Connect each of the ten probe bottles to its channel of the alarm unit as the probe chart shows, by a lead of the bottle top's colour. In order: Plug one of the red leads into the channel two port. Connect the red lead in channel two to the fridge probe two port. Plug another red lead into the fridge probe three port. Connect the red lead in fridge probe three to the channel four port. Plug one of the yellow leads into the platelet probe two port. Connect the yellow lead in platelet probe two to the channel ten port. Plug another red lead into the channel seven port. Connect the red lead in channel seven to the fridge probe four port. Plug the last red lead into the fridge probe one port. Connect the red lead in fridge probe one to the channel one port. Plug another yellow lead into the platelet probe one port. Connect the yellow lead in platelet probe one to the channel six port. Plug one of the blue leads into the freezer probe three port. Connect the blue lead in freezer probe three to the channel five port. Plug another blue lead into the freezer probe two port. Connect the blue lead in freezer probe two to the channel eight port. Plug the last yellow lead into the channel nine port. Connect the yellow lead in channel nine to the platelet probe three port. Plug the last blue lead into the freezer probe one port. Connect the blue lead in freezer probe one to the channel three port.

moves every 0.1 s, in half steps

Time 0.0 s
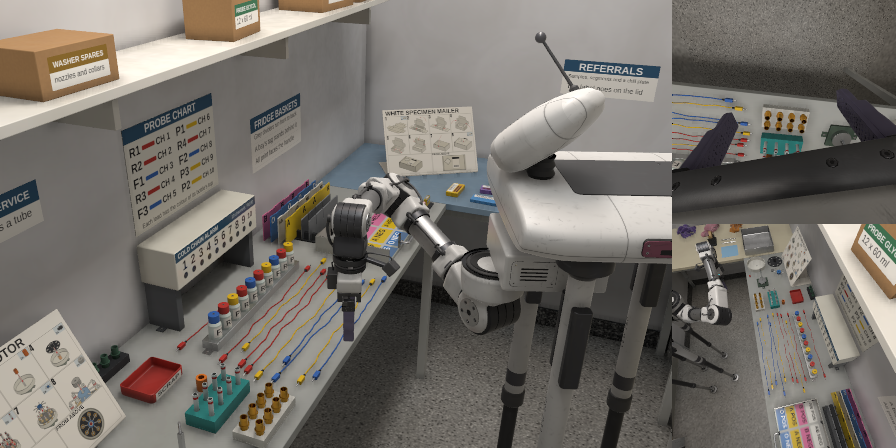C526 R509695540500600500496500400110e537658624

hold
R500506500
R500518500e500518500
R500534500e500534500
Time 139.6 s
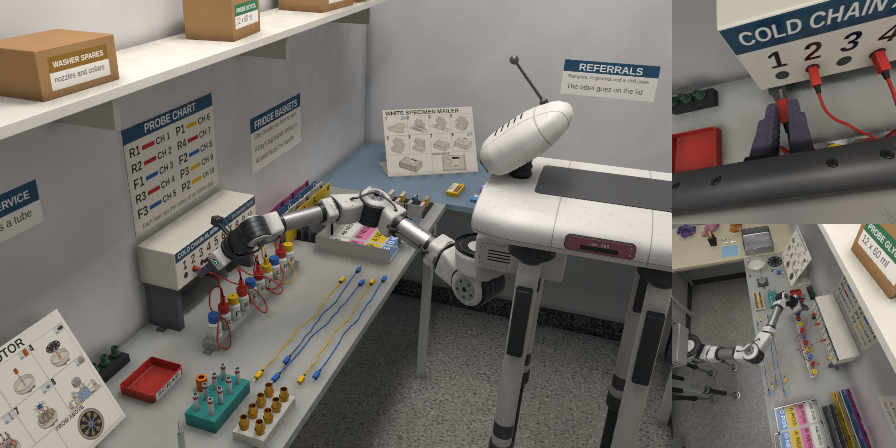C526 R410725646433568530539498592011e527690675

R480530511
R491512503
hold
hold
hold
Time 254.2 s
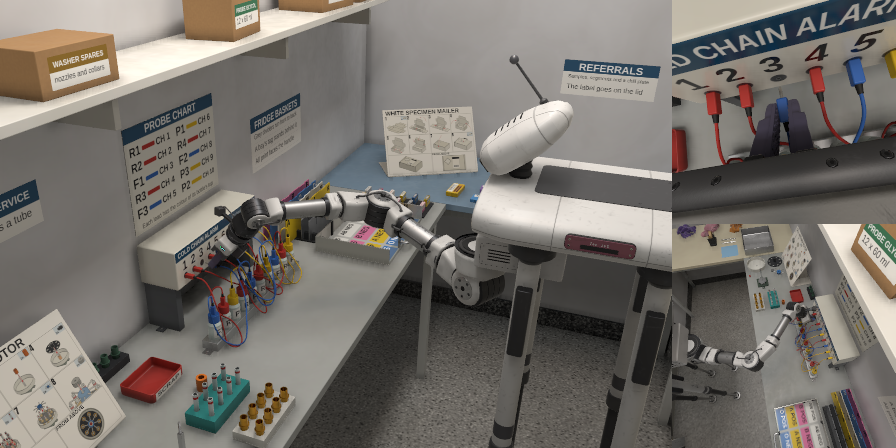C526 R414729666443578525538499592011e532693682

R489502504
R489500504
R491500503
R489500506
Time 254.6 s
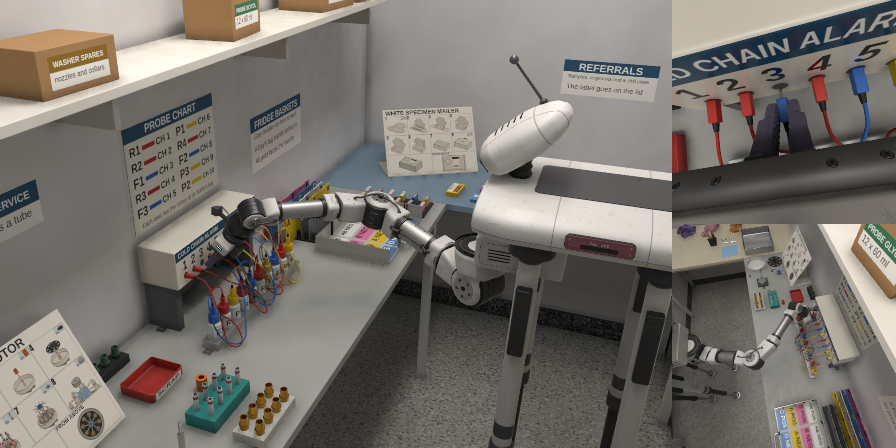C526 R412729667443578525538499592011e531694681

R489500506
R487500505
R487500505
R487502506
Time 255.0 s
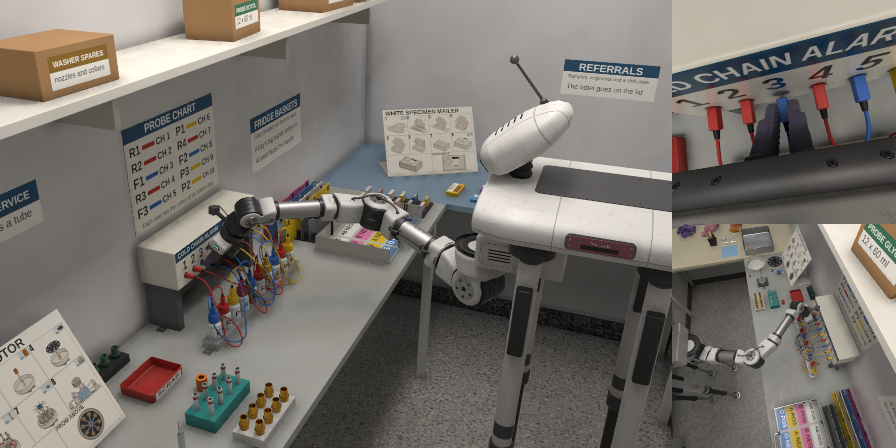C526 R410729668444579524539499592011e529694679

R484502508
R482502508
R480502509
R482502508
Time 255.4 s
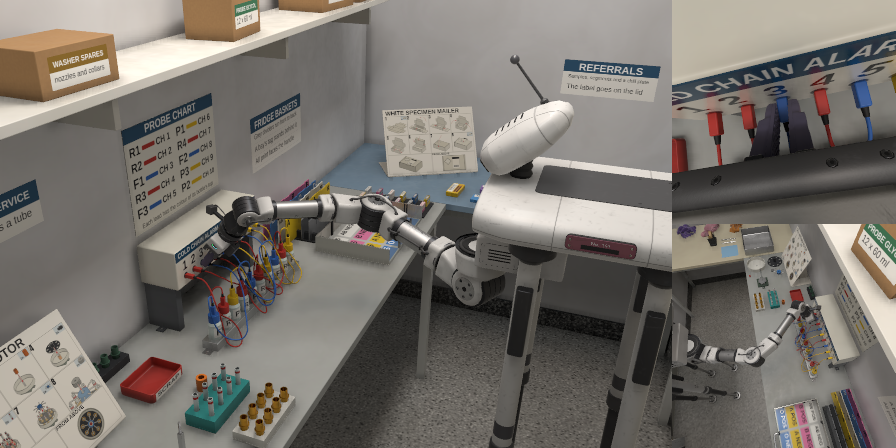C526 R409729668444579524538499592011e528695678

R476502510
R498502501501500502500
R500502500501500504500
hold
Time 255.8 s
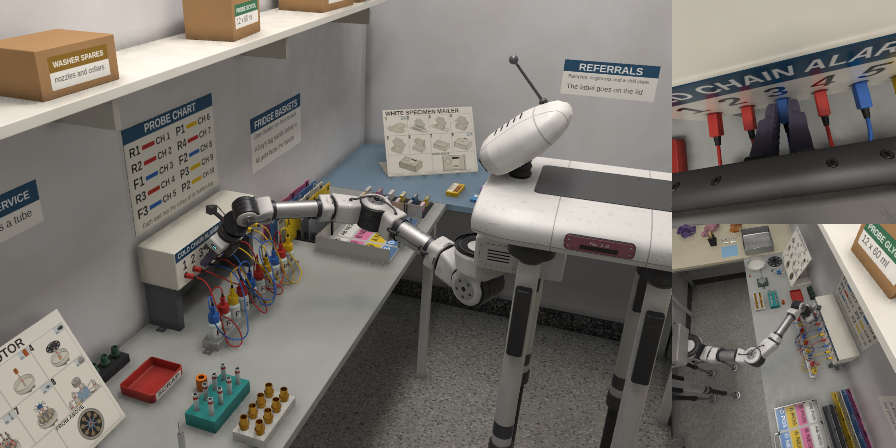C526 R408729669444579524538499592011e528694678

R498502501
hold
hold
hold
R500502500
hold
hold
R500500500
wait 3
R500500500500500500534
hold
hold
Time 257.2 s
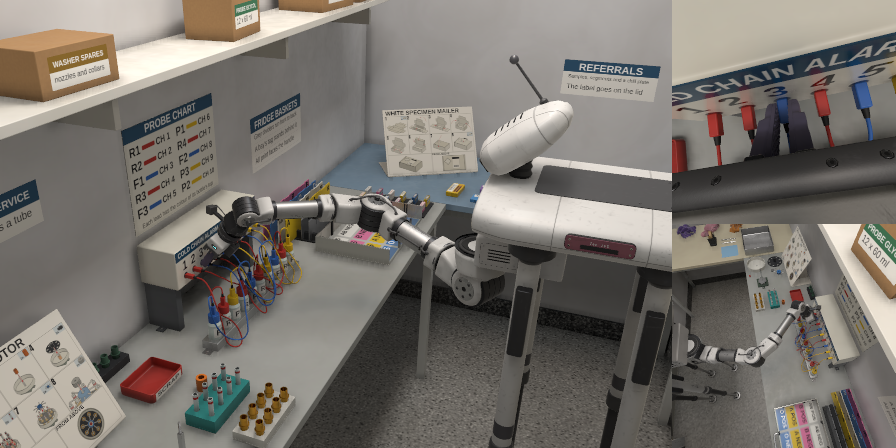C526 R408729669444579524538499592011e528695678

hold
hold
hold
hold
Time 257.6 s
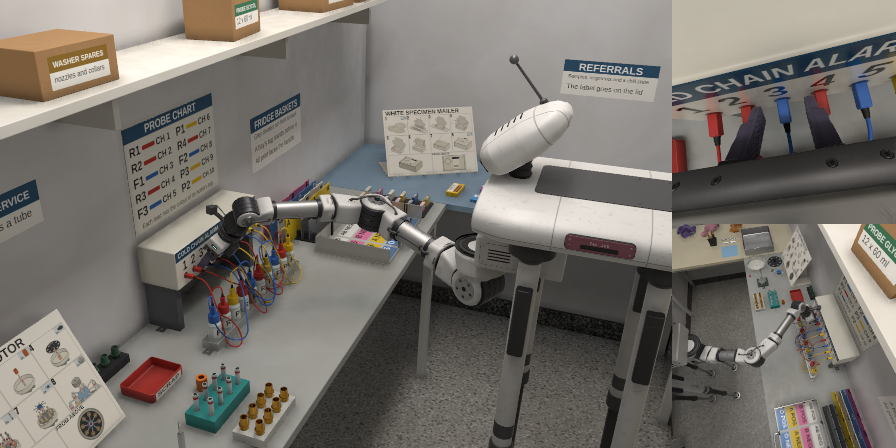C526 R408729669444579524538499592045e528695678

hold
R502496499
R513478495501500502500
R526456489
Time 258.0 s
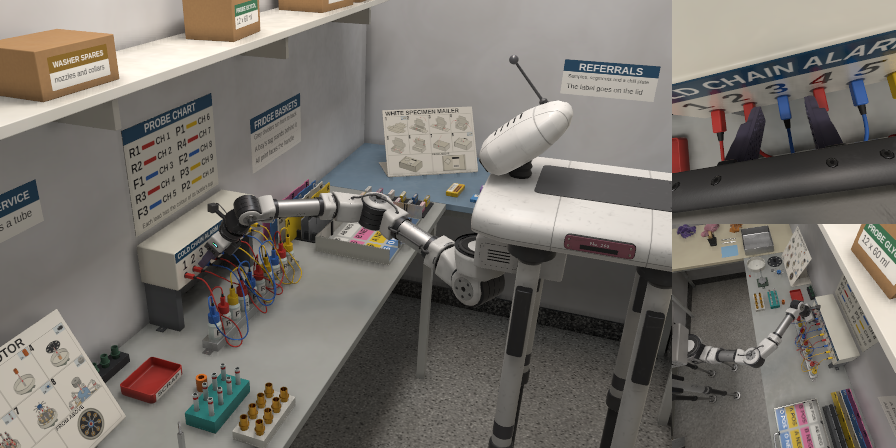C526 R410726668443578525538499592045e529694679

R543432483
R555416477
R563408474
R567406473e536462513
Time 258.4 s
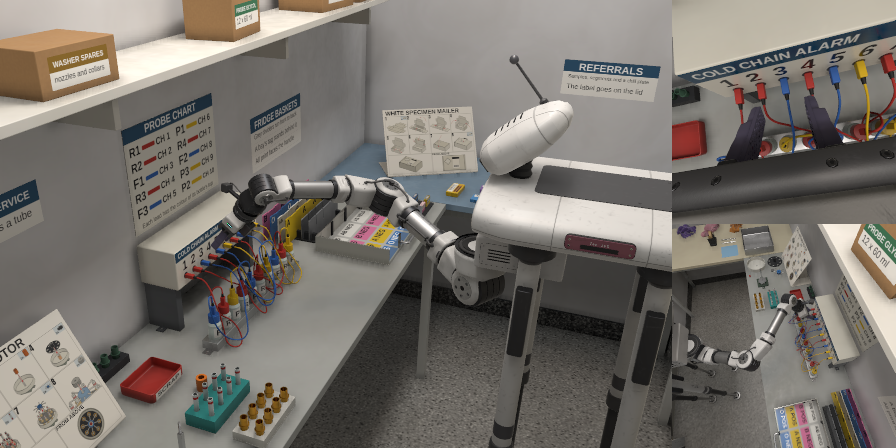C526 R422708663443578525538499592045e536684682

R571408472e530478513
R571414472e521492512
R563422474e517490507
R555434477
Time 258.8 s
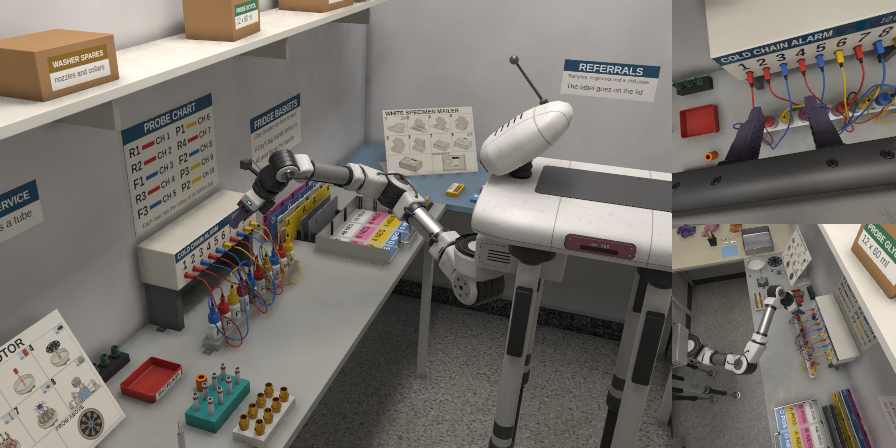C526 R436690657443578524538499592045e542680684

R543450483
R530466488
R514484493
hold
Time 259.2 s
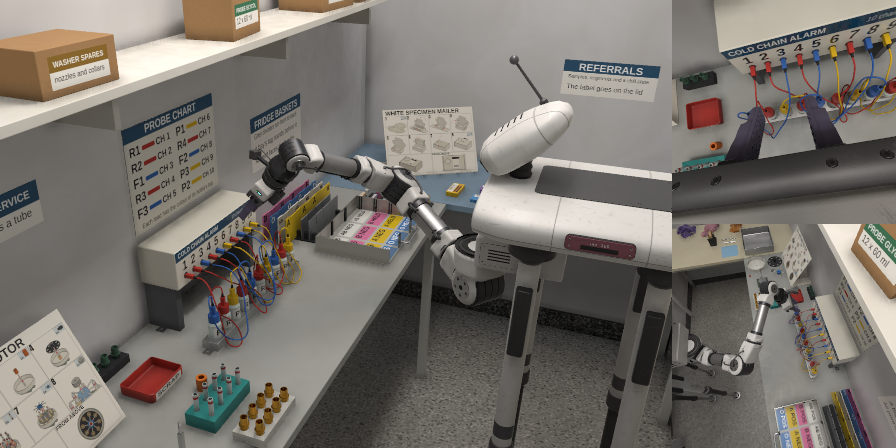C526 R442684654443579524538499592045e545676684

hold
R500500500
hold
hold
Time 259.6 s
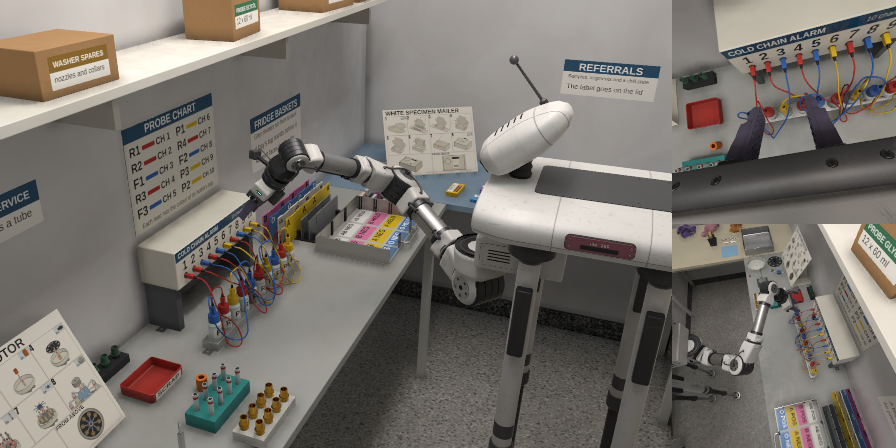C526 R442684654443579524538499592045e545676684

hold
hold
hold
hold
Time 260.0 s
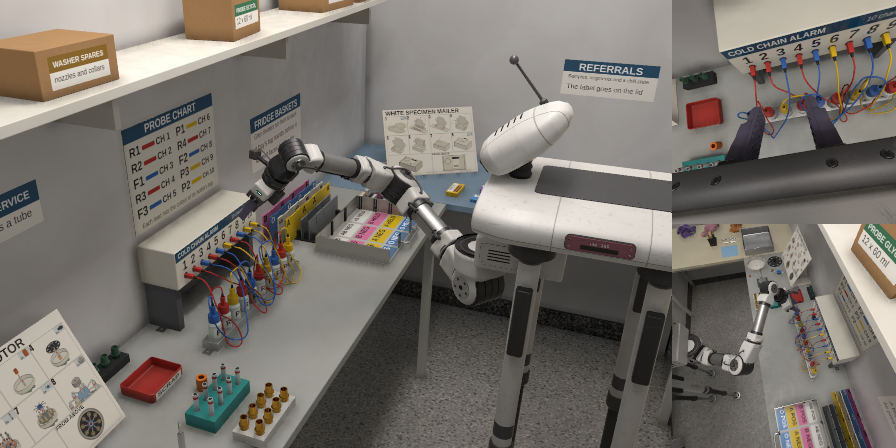C526 R442684654443579524538499592045e545676684

done
